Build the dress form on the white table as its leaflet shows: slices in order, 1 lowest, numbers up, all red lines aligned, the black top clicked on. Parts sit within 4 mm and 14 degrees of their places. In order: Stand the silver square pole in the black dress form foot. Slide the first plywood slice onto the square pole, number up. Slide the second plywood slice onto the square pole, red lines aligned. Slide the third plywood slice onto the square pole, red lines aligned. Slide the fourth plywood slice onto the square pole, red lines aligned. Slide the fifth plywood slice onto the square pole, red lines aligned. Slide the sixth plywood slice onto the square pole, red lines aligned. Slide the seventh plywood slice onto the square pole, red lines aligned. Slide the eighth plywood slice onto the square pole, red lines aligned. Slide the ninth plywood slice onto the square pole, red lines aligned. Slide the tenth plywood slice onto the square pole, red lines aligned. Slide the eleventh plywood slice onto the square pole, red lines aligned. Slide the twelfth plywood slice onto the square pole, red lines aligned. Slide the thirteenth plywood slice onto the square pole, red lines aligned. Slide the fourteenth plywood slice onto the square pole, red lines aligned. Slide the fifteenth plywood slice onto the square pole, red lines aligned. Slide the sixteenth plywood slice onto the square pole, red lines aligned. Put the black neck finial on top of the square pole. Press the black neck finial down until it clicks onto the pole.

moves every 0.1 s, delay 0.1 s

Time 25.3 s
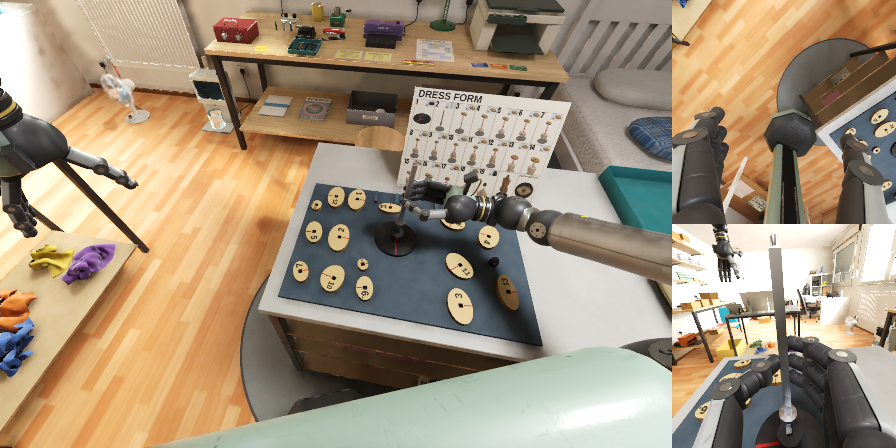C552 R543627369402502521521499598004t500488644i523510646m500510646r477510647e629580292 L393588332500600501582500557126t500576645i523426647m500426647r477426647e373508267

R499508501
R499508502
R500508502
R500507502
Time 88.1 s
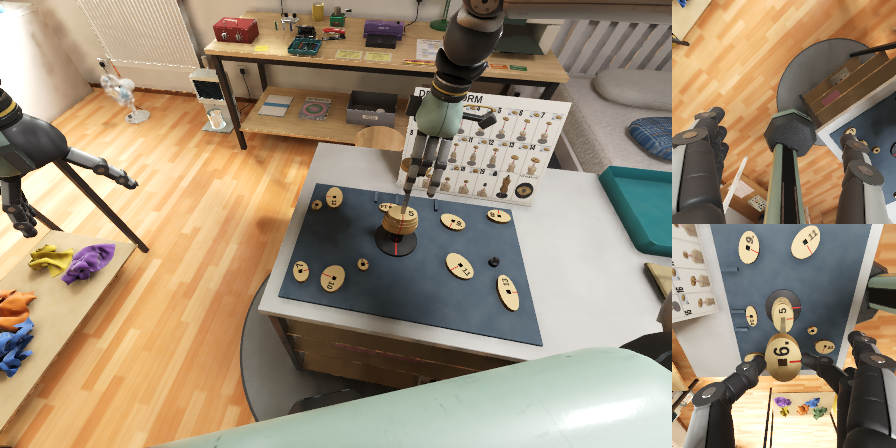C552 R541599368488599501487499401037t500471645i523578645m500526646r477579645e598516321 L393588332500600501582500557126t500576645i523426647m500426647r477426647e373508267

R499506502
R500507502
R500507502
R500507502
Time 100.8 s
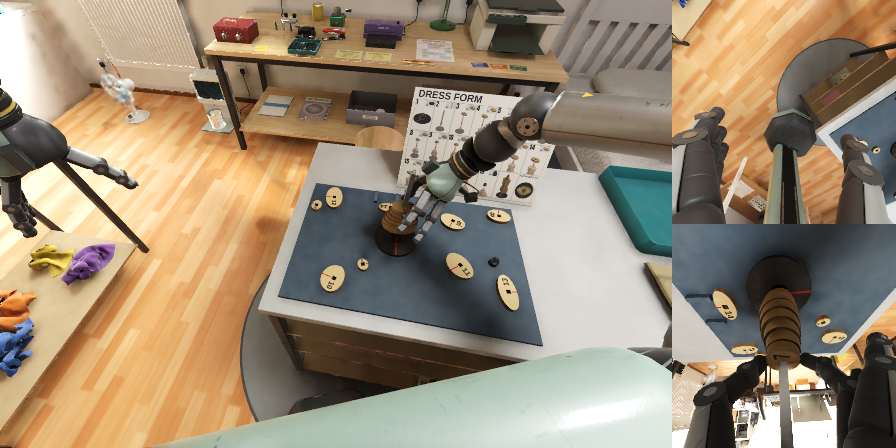C552 R542632369444583506488499401035t500472645i523593637m500525646r477585641e621545312 L393588332500600501582500557126t500576645i523426647m500426647r477426647e373508267

R501502502t500502499m500497499
Rt500499500m500499500
Rm500501500
hold
Rt500499500m500501500
R503502501m500501500
R518500501t500495500m500505500r500501499
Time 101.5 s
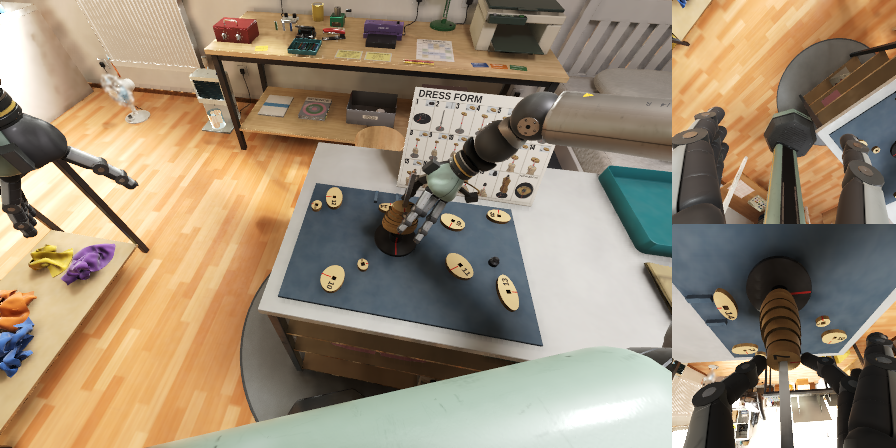C552 R542632369444583506488499401038t500471645i523593637m500527646r477585641e621545311 L393588332500600501582500557126t500576645i523426647m500426647r477426647e373508267

R534499501499501499500t500492500i500505496m500508500r500509494
R547502504499502496500t500492500i500507494m500509500r500512493
R553506508498502492500t500494500i500507494r500510493e518505475
R554511512497502489500i500505495r500509493e511503484
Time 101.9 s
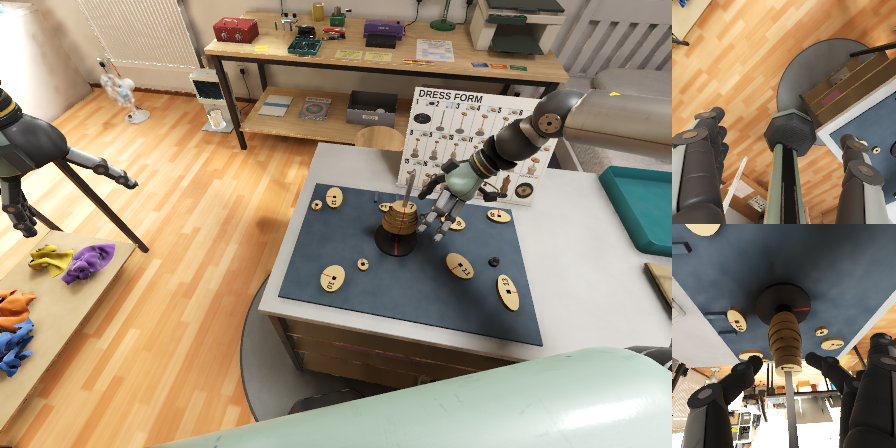C552 R558632369448585507486499401053t500464645i523598633m500535647r477595635e626546306 L393587332500600501582500557126t500576645i523426647m500426647r477426647e373508267

R553515516497502488500i500504497r500506495e507499490
R551517519497503487500r500505496e504499495
R552518520497503486500e501502499
R551518519498503487500
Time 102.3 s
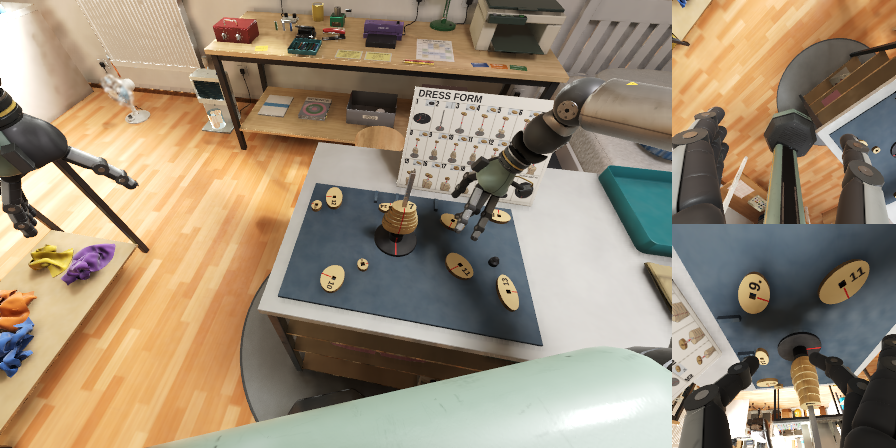C552 R582638375463593505482498402057t500462645i523603629m500537646r477602630e623547310 L393588332500600501582500557126t500576645i523426647m500426647r477426647e373508267

R551520519498503487500
R551521520498503487500
R550522520498503487500
R546524519499503490500
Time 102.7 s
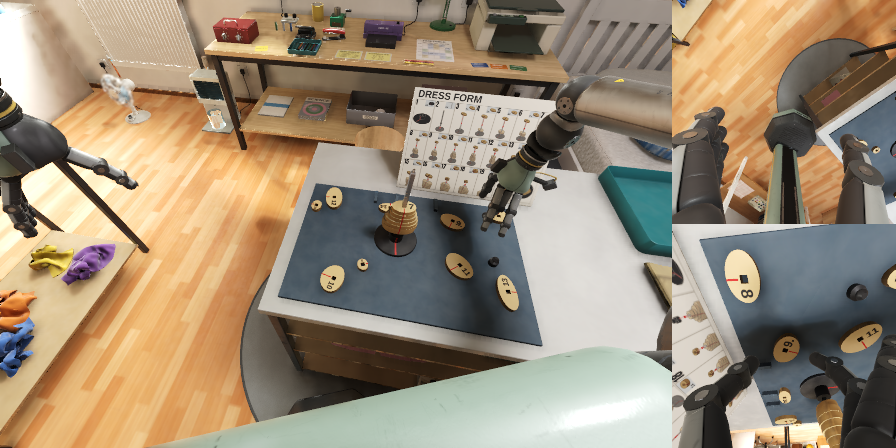C552 R604646382481598503478499403057t500462645i523603629m500537646r477602629e615549318 L393588332500600501582500557126t500576645i523426647m500426647r477426647e373508267

R542525517499502493500
R530524513500501496500
R519521509
R509512506
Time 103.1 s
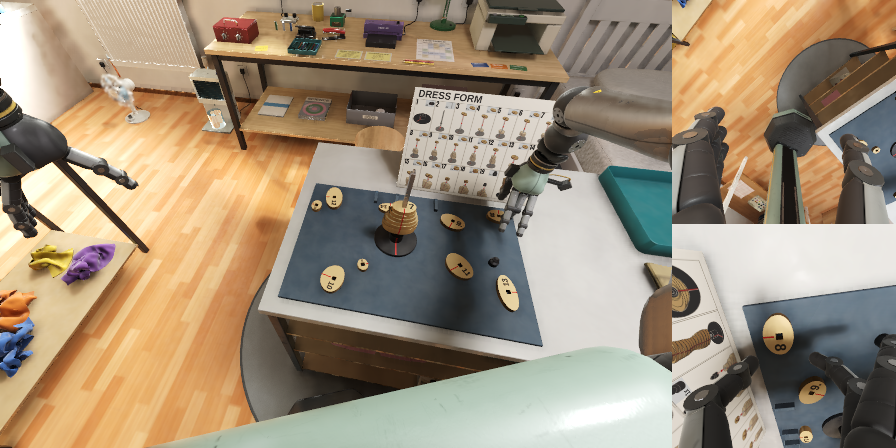C552 R619656387489599503476500403057t500462645i523603629m500537646r477602629e608556324 L393588332500600501582500557126t500576645i523426647m500426647r477426647e373508267

R504505504500501499500
hold
hold
hold
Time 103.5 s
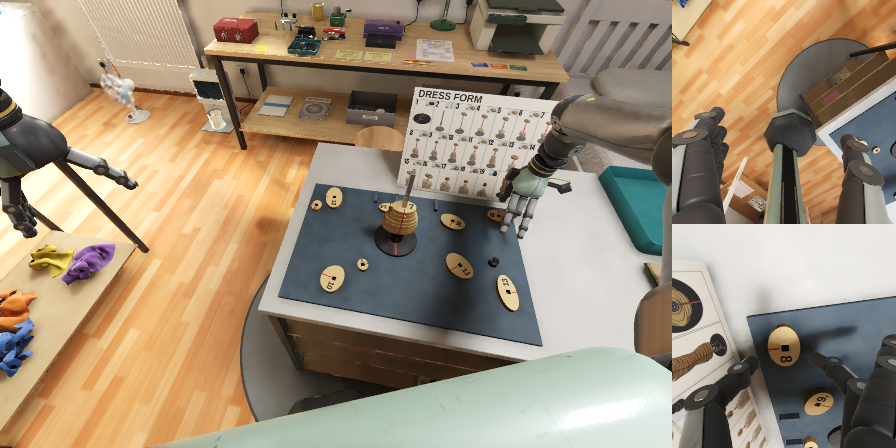C552 R620657388490599503475500403057t500462645i523603629m500537646r477602629e608557324 L393588332500600501582500557126t500576645i523426647m500426647r477426647e373508267

hold
R501510504t500503500m500497500
R502518504t500505500m500495500
R502519503m500495500
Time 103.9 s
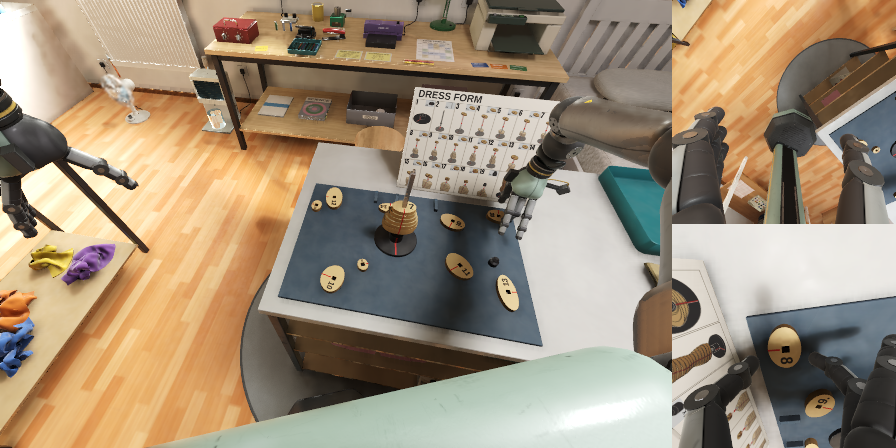C552 R620661388490599503475500403053t500464645i523603629m500535647r477602629e607559325 L393588332500600501582500557126t500576645i523426647m500426647r477426647e373508267

R502515504t500505500m500495500
R502512503t500505500m500495500
R502508503500501500500t500505500m500495500
R502505503t500505500m500495500
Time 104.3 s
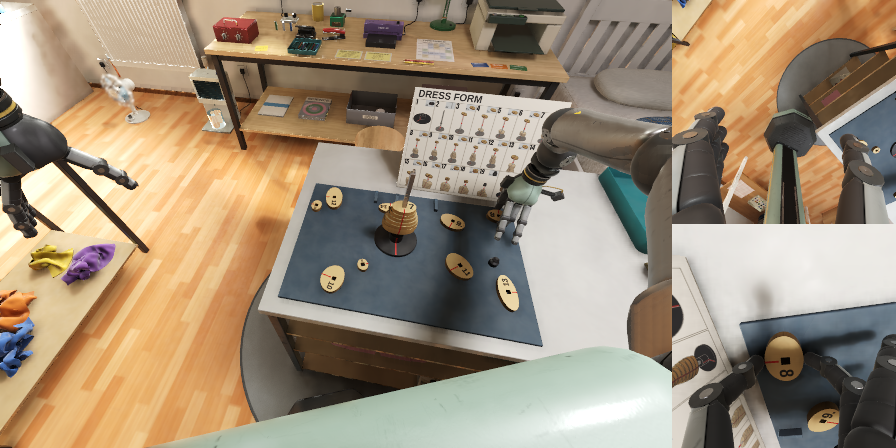C552 R620665388490599503475500403043t500469645i523603629m500529647r477602629e606562325 L393588332500600501582500557126t500576645i523426647m500426647r477426647e373508267

Rt500501500m500498500
Rt500504499i500499501m500493498r500498502
R501501503t500506498i500495504m500489497r500494505
R496486502499502500500i500493506
R489468500499506500500t500507499i500494505r500494505
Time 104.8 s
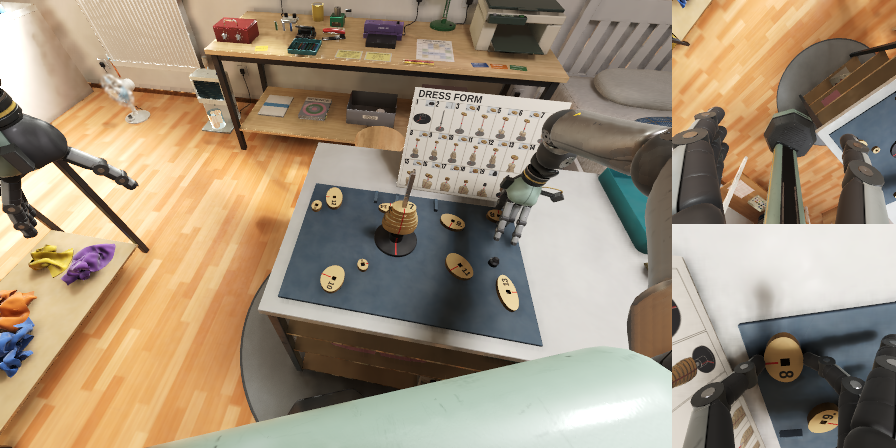C552 R620664388490599503474500403041t500470645i523600632m500528646r477599633e607560324 L393588332500600501582500557126t500576645i523426647m500426647r477426647e373508267

R479458497498516499500t500507499i500494505r500494505
R473458495496526498500i500494505r500493505
R470462495495535498500i500494505r500494504
R471466496495541498500
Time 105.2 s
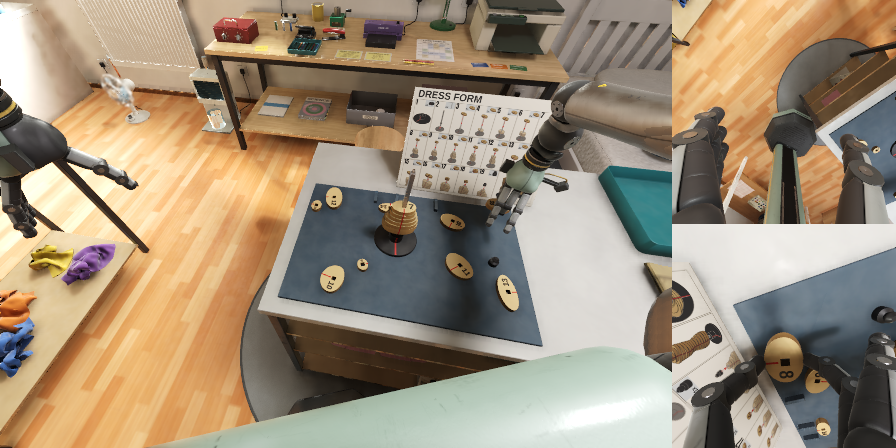C552 R610646386492600503447498415040t500470645i523592638m500528646r477591638e614550319 L393588332500600501582500557126t500576645i523426647m500426647r477426647e373508267

R472469496496543498500r500495503
R471469496497544498500e514477483
R471471495497543498500r500495503e510470485
R469470495497544498500e507473488
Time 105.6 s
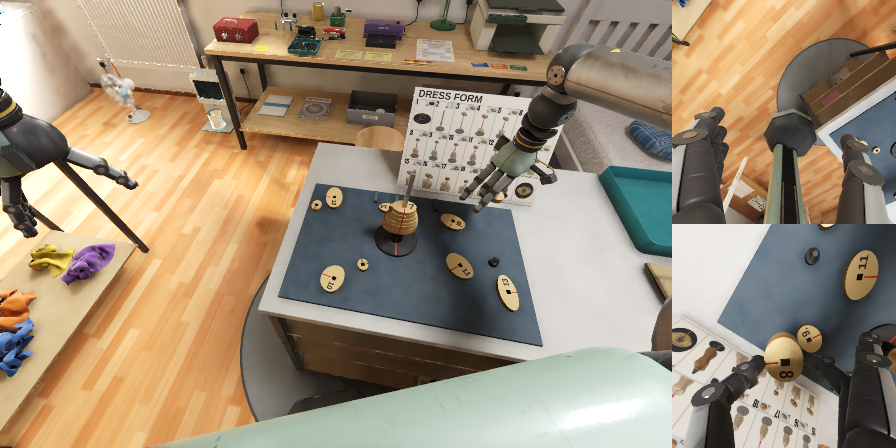C552 R598631383496600502407497464040t500470645i523588641m500528646r477586642e614541318 L393587332500600501582500557126t500576645i523426647m500426647r477426647e373508267

R470471495498544498500e505474489
R470471496498544498500e503471489
R471472495498544498500e500470490
R470471495499544497500e498469490
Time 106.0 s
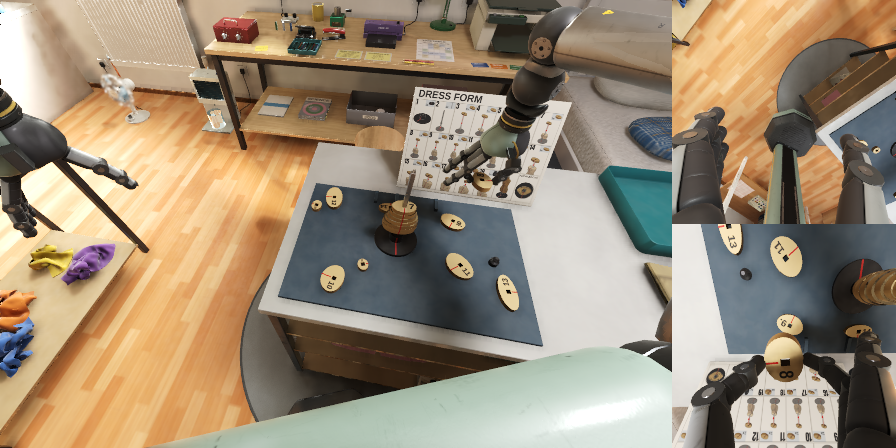C552 R585618379500600501404500528040t500470645i523587641m500528646r477584643e610530319 L393588332500600501582500557126t500576645i523426647m500426647r477426647e373508267

R469472495500544497500e497470490
R468473495501544497500e495469490
R467475495501544497500e492469490
R465476494501544497500e489469491
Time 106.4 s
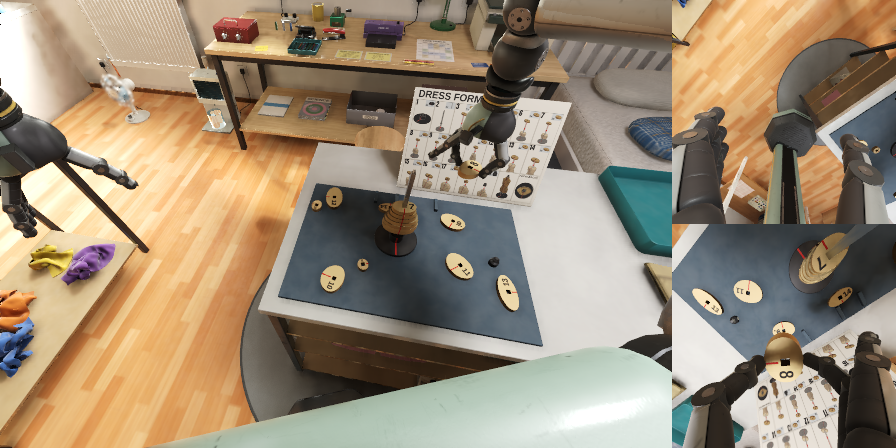C552 R573607377504600500435502576040t500470645i523587641m500528646r477584643e604521320 L393588332500600501582500557126t500576645i523426647m500426647r477426647e373508267

R462479493502542497500e487470491
R458482493502540497500e484470491
R455490492502532498500e485480495
R453497492502522499500e488488499
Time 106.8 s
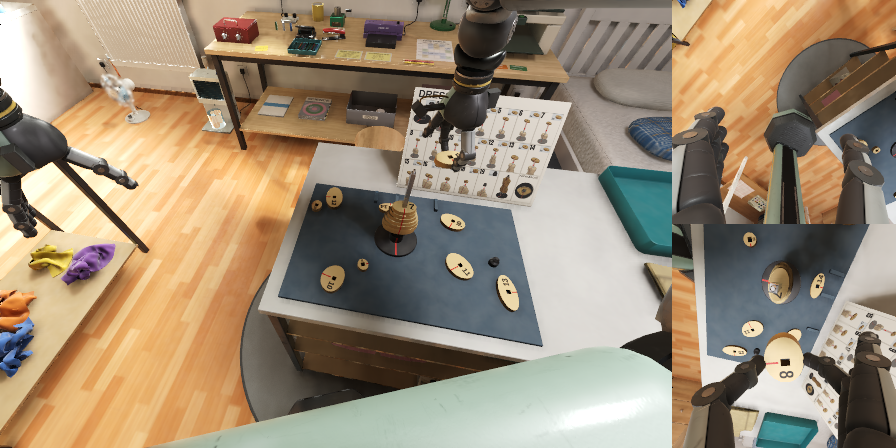C552 R554597372509600499497501600040t500470645i523587641m500528646r477584643e589509323 L393588332500600501582500557126t500576645i523426647m500426647r477426647e373508267

R463505493501512500500e494494499
R477508497
R489507500
R496503501
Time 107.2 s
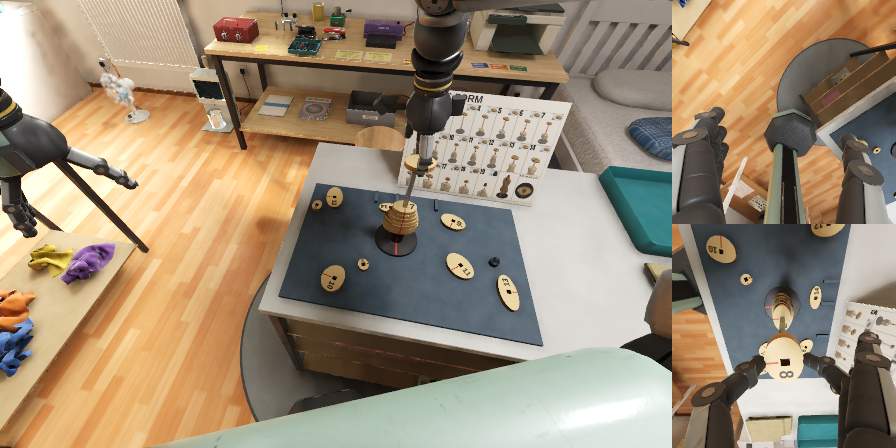C552 R540598369509600499513500599040t500470645i523587641m500528646r477584643e583509325 L393588332500600501582500557126t500576645i523426647m500426647r477426647e374508267

R500502502499500500500
hold
hold
hold
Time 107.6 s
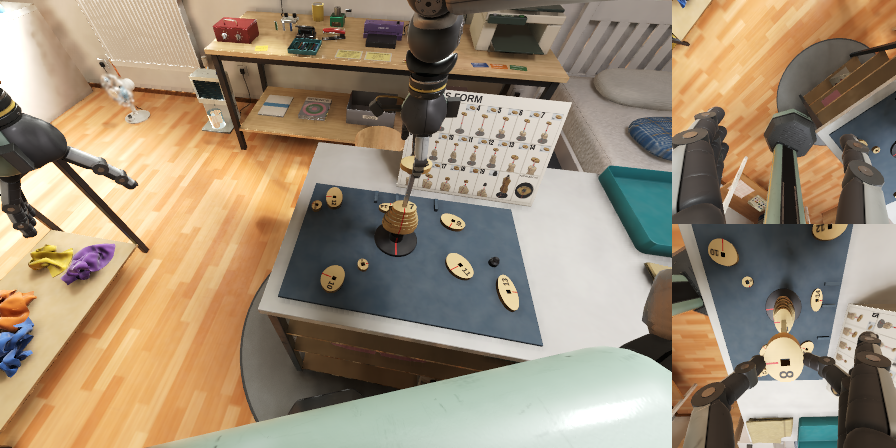C552 R540598369509600499513500599040t500470645i523587641m500528646r477584643e582509326 L393588332500600501582500557126t500576645i523426647m500426647r477426647e373508267

R500503502499501500500
R500505502
R500506503499501500500
R500506503
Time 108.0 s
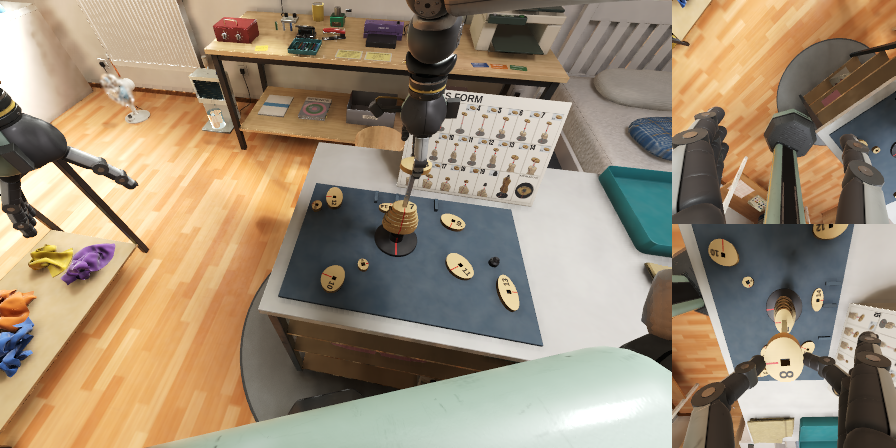C552 R540599369509600498514501599040t500470645i523587641m500528646r477584643e582510326 L393588332500600501582500557126t500576645i523426647m500426647r477426647e373508267

R500505502
R500505502
R500506502
R500506502
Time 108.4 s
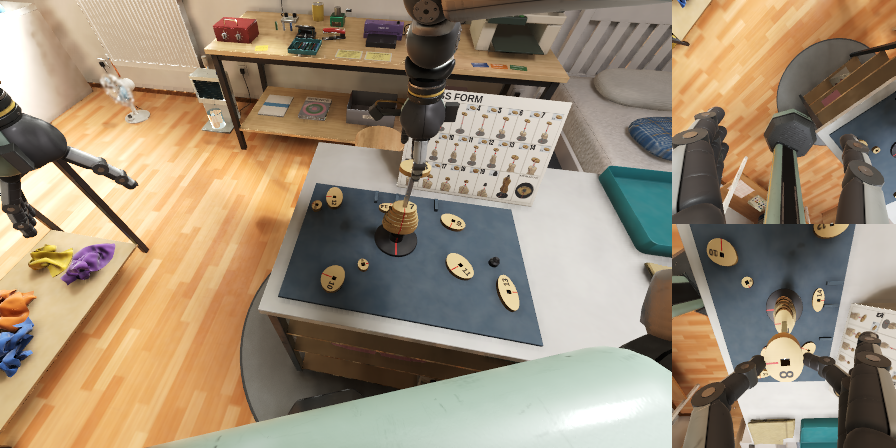C552 R540601369509600497514501599040t500470645i523587641m500528646r477584643e582511327 L393588332500600501582500557126t500576645i523426647m500426647r477426647e373508267

R500506502
R499506502
hold
hold
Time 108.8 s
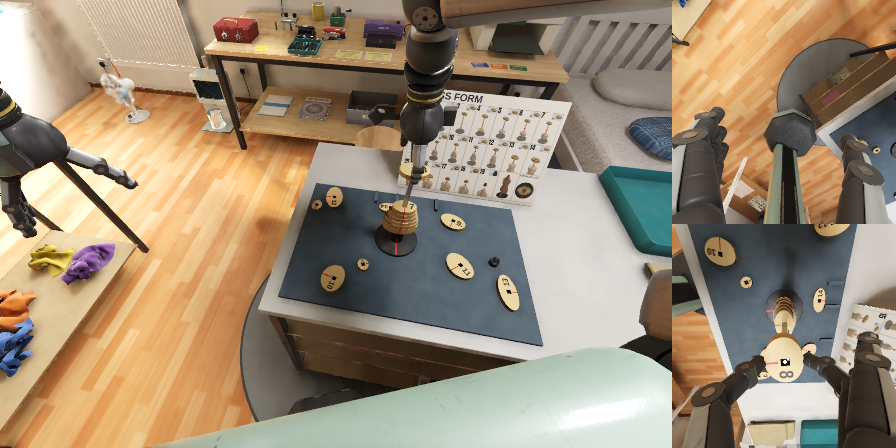C552 R540603369509600497514501599040t500470645i523587641m500528646r477584643e582512327 L393588332500600501582500557126t500576645i523426647m500426647r477426647e373508267

hold
R500511502500500498500m500491499r500499500
R500521502500500494500t500506499i500502498m500492499
R499525503499500490500t500505499i500503498
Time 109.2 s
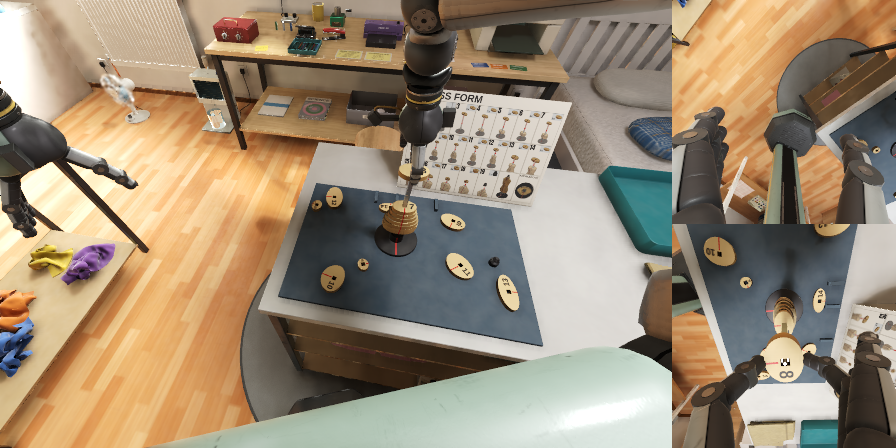C552 R540606369512599498514501599040t500470645i523587641m500528647r477583643e580513329 L393587332500600501582500557126t500576645i523426647m500426647r477426647e373508267

R498523503498500486500i500504497m500492498r500499500
R497521503497500484500r500501500e467498507
R497522503497499484500i500504497r500502499e463500506
R498523502498499484500t500504499i500505497m500493499e461500504
